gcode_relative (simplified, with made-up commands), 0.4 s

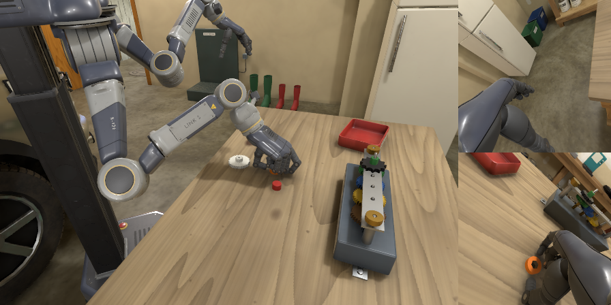R 452 -401 -1, 0 0 -100, 74 -67 0, 27, tips 16 17 107, 16 75 107, 6 43 69, -10 41 60, -22 40 54. L 542 133 186, 0 0 -100, -100 0 0, 96, tips 15 12 123, 21 -106 124, 4 -106 125, -13 -107 122, -28 -104 102. Base. Camera 174 -912 429, 25 81 -53, 95 -32 -5

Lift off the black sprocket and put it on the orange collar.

T1 G91 G1 X-0.3 Y-0.3 Z2.1 A0.0 B0.0 C0.0 S27.6
T1 M100 (index) 0.0 0.9 1.0
T1 M100 (middle) 0.0 -0.5 2.7
T1 M100 (ring) 0.1 0.2 1.0
T1 M100 (little) -0.5 0.1 1.1
